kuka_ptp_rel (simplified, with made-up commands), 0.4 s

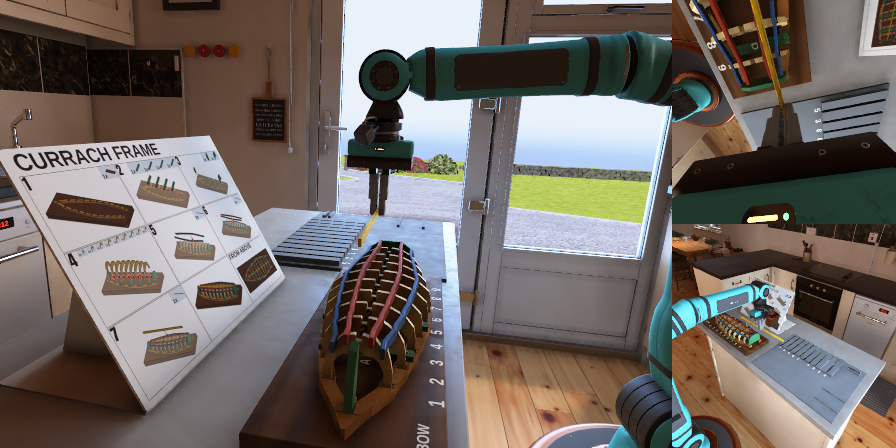R joints -3 -3 98 0 86 95, 623 24 150, 0 -1 -100, 100 -5 0, 4. Camera 573 828 309, 15 -96 -23, -99 -16 3

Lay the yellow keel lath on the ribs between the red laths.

PTP_REL {A1 -9.27, A2 0.49, A3 -1.06, A4 0.01, A5 0.56, A6 9.27}
GRIP(0.0)
